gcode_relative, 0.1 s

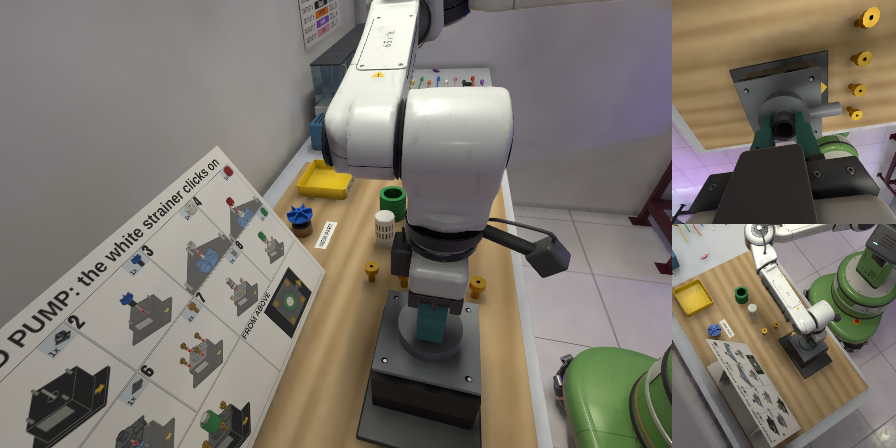R 664 197 150, 0 0 -100, -7 -100 0, 31. Base. Camera 691 446 494, 23 -74 -63, -97 -21 -10

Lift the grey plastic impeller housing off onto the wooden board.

G91 G1 X-0.5 Y-1.9 Z12.4 A0.0 B0.0 C0.0 S18.3
